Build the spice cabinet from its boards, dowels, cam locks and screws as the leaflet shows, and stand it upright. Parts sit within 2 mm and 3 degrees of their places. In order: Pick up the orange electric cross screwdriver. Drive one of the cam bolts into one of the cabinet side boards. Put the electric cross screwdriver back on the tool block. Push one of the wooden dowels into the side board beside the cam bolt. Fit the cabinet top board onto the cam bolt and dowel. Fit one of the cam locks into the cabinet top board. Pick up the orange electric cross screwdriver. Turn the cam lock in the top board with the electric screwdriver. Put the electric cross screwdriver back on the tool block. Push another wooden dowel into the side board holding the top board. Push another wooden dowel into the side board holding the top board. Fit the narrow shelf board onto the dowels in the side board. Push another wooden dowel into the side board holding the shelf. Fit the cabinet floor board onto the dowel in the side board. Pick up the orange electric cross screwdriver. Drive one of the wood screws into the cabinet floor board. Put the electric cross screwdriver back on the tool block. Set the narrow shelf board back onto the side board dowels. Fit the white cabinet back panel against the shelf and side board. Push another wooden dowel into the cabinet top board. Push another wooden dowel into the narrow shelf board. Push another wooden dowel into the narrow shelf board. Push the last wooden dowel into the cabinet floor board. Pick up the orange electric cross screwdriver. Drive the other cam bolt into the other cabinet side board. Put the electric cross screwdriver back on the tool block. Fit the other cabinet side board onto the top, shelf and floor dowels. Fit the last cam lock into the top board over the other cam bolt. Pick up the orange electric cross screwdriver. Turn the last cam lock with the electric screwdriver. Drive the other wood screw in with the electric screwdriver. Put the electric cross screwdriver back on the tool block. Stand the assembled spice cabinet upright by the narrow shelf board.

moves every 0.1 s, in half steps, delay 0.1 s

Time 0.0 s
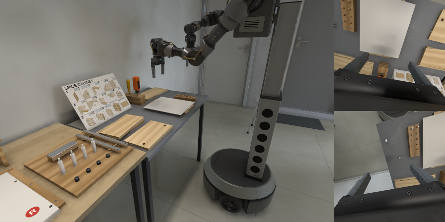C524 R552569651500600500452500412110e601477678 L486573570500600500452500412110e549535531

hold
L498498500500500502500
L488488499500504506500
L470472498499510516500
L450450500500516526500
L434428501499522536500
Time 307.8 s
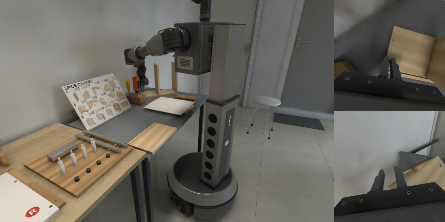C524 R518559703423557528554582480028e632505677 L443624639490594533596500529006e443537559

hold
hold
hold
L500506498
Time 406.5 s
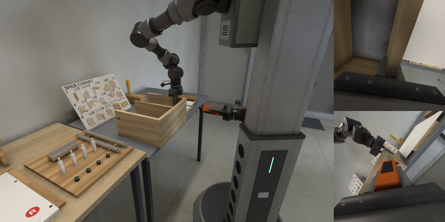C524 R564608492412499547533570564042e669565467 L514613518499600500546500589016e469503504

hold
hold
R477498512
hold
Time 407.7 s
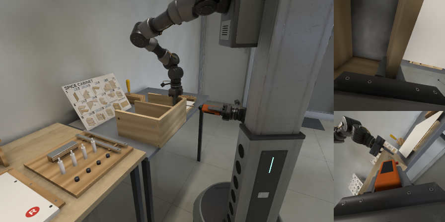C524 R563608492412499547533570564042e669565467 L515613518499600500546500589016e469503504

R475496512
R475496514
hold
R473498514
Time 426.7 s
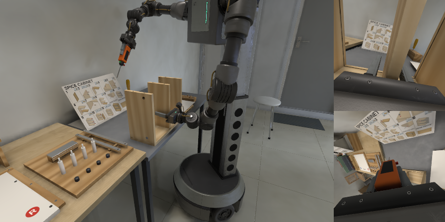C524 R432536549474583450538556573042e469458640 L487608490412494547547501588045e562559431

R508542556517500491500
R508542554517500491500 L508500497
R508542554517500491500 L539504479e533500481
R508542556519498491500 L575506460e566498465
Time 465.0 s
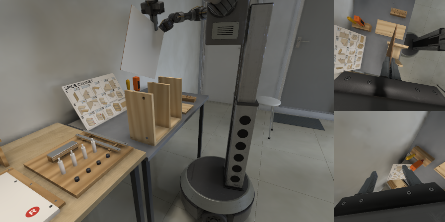C524 R460517636419557485556582510070e572467674 L488498511506595530589509454003e487416429

L492502499
L490502499498500500500
L490502499
L492502499496502500500
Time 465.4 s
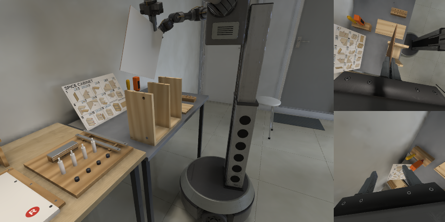C524 R460517636419557485556582510070e572467674 L486498511507595529589507455003e486417429

L496502500
L502502504
L504502504498502500500
L506500500496504500500
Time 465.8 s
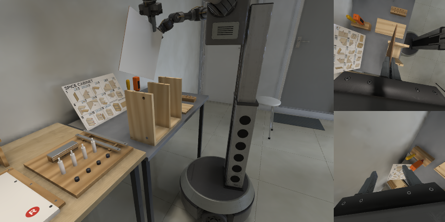C524 R460517636419557485556582510070e572467674 L486499512508596528588507454003e485417430

L504500496496504498500
L504500498498504498500
L500500500
L496498502498500500500
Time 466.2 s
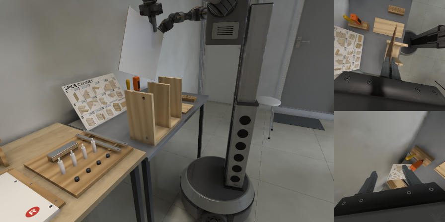C524 R460517636419557485556582510070e572467674 L486500511510596527587505451003e485417431

L494498502
L494500504498498500500e501494508
L494500504e501494508
L494498502498498498500e501496508
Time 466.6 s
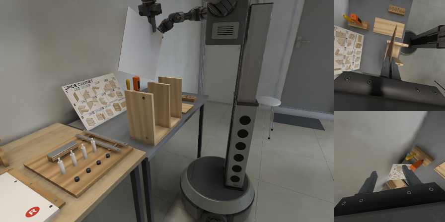C524 R460517636419557485556582510070e572467674 L485500512510596526588504452003e485417432

L494498502e499498508
L494500502e499498508
L494500502498498500500
L494500502
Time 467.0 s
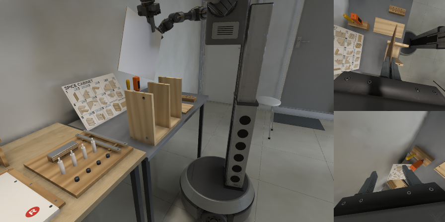C524 R460517636419557485556582510070e572467674 L484500513511596526588503452003e485417433

L494498504
L494500504496500500500
L496504506496500498500
L501508508496502496500
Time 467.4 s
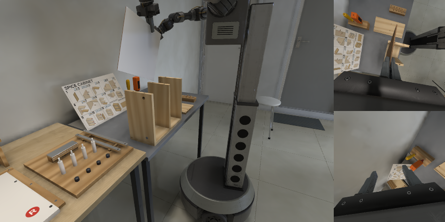C524 R460517636419557485556582510070e572467674 L483500514511596524588501453003e484417435

L502506506
hold
hold
hold
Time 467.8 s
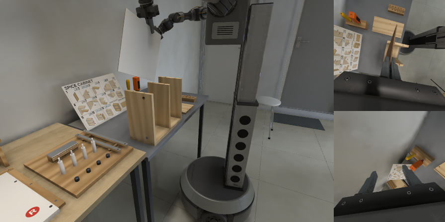C524 R460517636419557485556582510070e572467674 L483501515513596523588499452003e483418437

hold
L500488500
L500478500
L500472500
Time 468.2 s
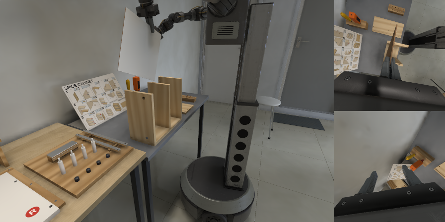C524 R460517636419557485556582510070e572467674 L483500515513596524588499452003e483417437

L502474498
L502482498
hold
hold
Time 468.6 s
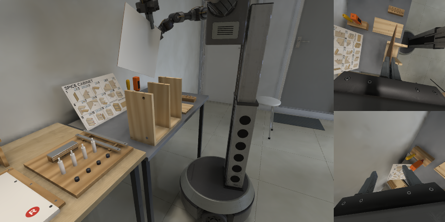C524 R461517636419557485556582510070e572467674 L483496515513596524588500452003e485415436

hold
hold
L501502492508500499500
L501506486516500497500
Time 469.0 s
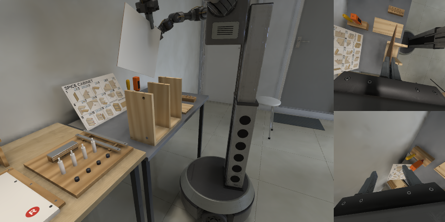C524 R460517636419557485556582510070e572467674 L483496515513596524588500452003e485415436

L500508480522500494500
L500508476521500492500
L500508478522500494500
L503508482520502494500
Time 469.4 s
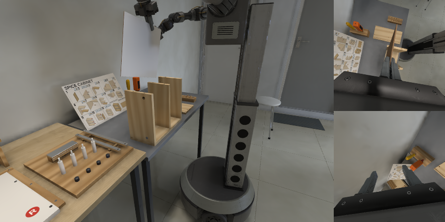C524 R460517636419557485556582511070e572467674 L483498511518590539588503453003e484423423

L503506484520502494500
L503506484520500494500e510540445
L501506482520500494500e514536445
L500506480520500494500
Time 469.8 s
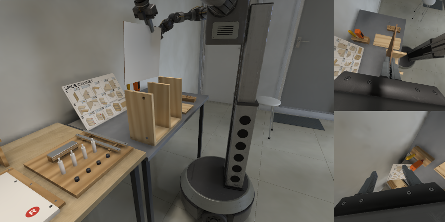C524 R460517636419557485556582510070e572467674 L483499508521583552588507453003e485432411

L501502486
L502500494504500498500
hold
hold
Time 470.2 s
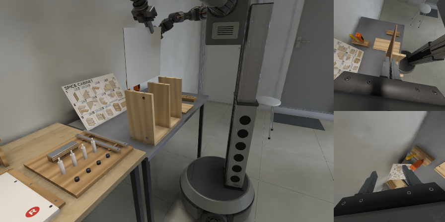C524 R460517636419557485556582511070e572467674 L483500505524577559588508453003e487437404

hold
hold
L500500496
hold
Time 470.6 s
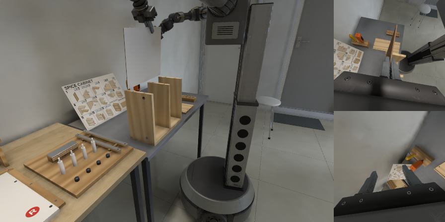C524 R460517636419557485556582510070e572467674 L483500506524578558588508453003e487437404

hold
hold
hold
hold
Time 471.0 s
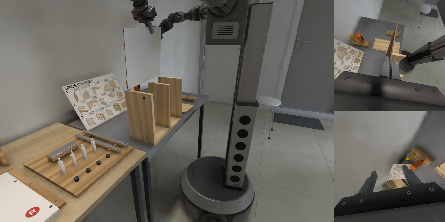C524 R460517636419557485556582510070e572467674 L483500505524578558588508453003e487438404

L500502498
L500506498
L504506498
L506502498500498502500
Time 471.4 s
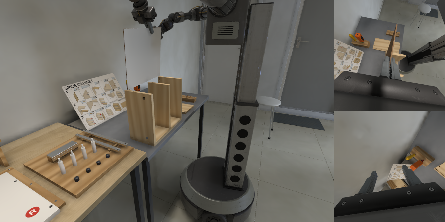C524 R460517636419557485556582511070e572467674 L483501505524578558588508453003e487438404

L508500497
L506500496500496500500
L502500496500498498500
L496502496498498496500
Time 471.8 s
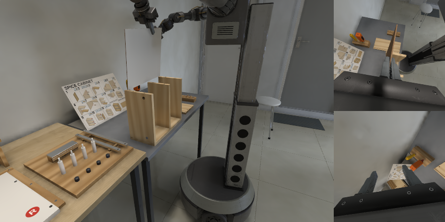C524 R460517636419557485556582510070e572467674 L484502505522577559588510454003e488438402

L492502499
L492502499498498496500
L492502499
L492504499496500498500
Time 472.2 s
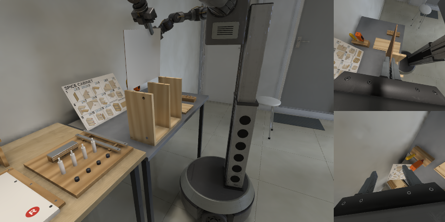C524 R460517636419557485556582510070e572467674 L483502505524577559589508454003e487439403

L496504500
L500504502
L502502500496500500500
L504500498496502500500
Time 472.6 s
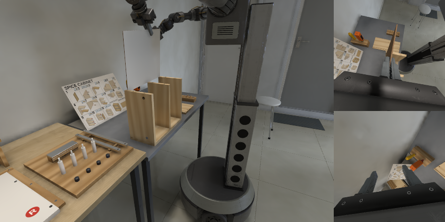C524 R460517636419557485556582510070e572467674 L482503505524577558589507454003e486439404

L504500496496504498500
L504500496496504498500
L502502498
L500502500494502498500
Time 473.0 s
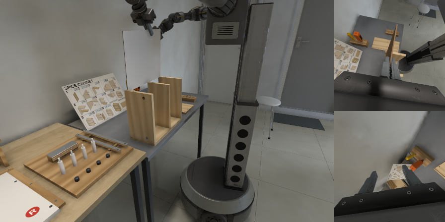C524 R460517636419557485556582510070e572467674 L482503505526578558588506453003e486439404

L496500502
L494500502
L496500502496500498500
L496500500496500498500
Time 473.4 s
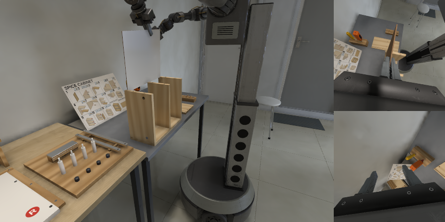C524 R460517636419557485556582510070e572467674 L481503506527578556588504452003e485439406

L494500500
L494500500496500498500
L494500502
L494500502496498500500
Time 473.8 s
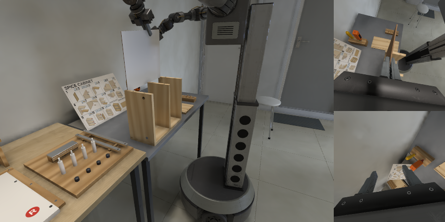C524 R460517636419557485556582510070e572467674 L480503506528578556588503452003e484439407

L494498502
L494500502496498500500
L496504504496500498500
L498508506
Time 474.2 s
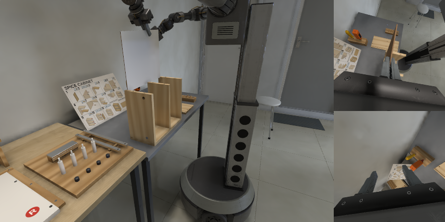C524 R460517636419557485556582510070e572467674 L479504507528579555588501453003e483438409

L500506506
hold
L502500500
hold
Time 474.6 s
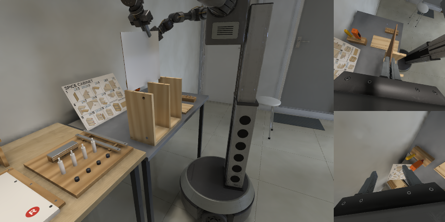C524 R460517636419557485556582510070e572467674 L479505508529579554588500453003e482438411

hold
L500512500
L500528502498500500500
L502538502e491510511
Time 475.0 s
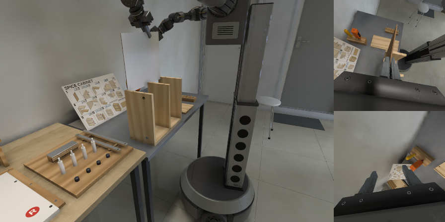C524 R460517636419557485556582510070e572467674 L479507508529579554588500453003e482439411

L502542502498500500500
L502558500
L502576500
L500588498
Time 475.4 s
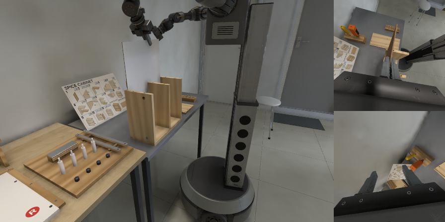C524 R460517636419557485556582510070e572467674 L480518509529580553588500453003e480443412

L500590498
L500590498498500500500e481548515
L500590500e481546519
L502590500e483550517
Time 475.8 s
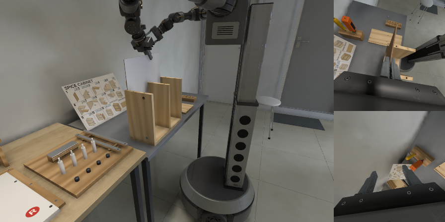C524 R460517636419557485556582511070e572467674 L479537509529580553588500452003e475454415

L500588498e487556513
L500588498e487554517
Re498498500 L500588498e489554519
L500578498e491550517
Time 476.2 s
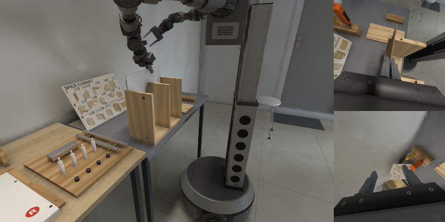C524 R460517636419557485556582510070e572467674 L480556509529580553588500452003e472466418

L502570498e493546517
L500546500
L500530500
L500522498
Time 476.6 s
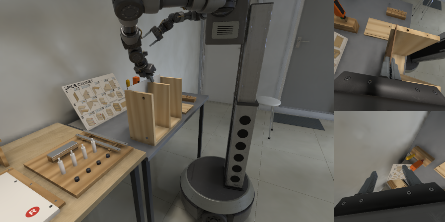C524 R460517636419557485556582510070e572467674 L479569509529580553588500452003e471475422

L502518498
L502512498
hold
L500512498
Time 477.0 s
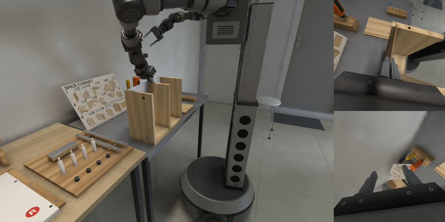C524 R461517636419557485556582511070e572467674 L480570509528580553588500453003e471477422

hold
L500512498500500500517
L500508498
L500502498
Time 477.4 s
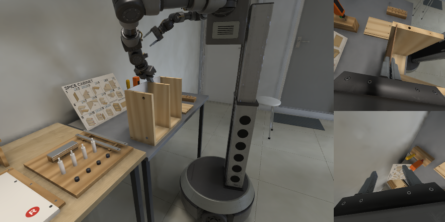C524 R461517636419557485556582510070e572467674 L480571509528580553588500452007e471477422

L500494502500500500500
L498490496
L492468481
L481442463
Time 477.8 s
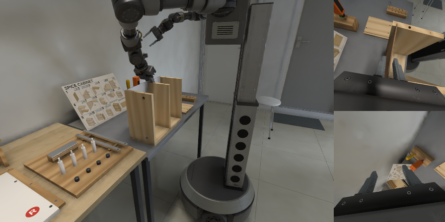C524 R460517636419557485556582510070e572467674 L479570508529580553588500452020e471477422

L476430454
L476432454
L486456471
L493484490
